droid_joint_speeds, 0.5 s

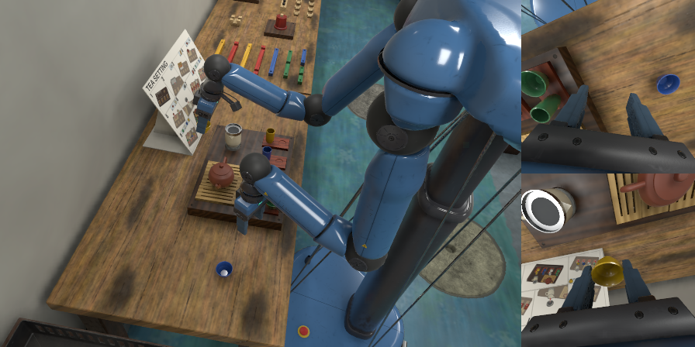R joints -13 25 90 -1 -103 5, 606 -94 181, 21 3 -98, -14 99 0, 44. L joints -12 -13 124 1 -112 -7, 340 158 108, 0 -1 -100, 32 95 -1, 60. Torso joints 727. Base. Camera 161 761 985, 18 -66 -73, -94 -34 8

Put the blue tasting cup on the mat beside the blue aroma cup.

[0.28, -0.64, 0.92, 0.01, -0.29, -0.06, 0.58, 0.77, 0.11, -0.22, 0.00, 0.11, -0.77, 0.37, 0.000, 0.000, 0.000, 0.000]
